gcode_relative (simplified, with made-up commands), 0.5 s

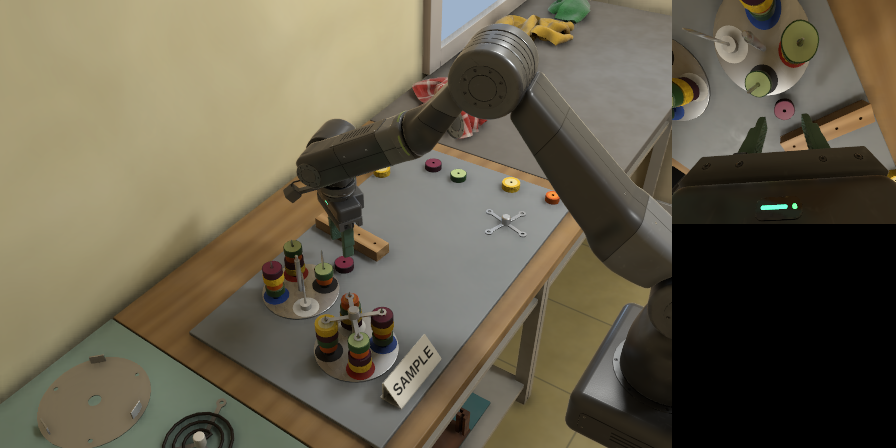R 669 53 79, 0 0 -100, 87 -50 0, 49. Base. Camera -3 862 983, 50 -59 -63, -79 -60 -6

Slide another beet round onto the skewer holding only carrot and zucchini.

G91 G1 X-0.1 Y-1.1 Z-12.8
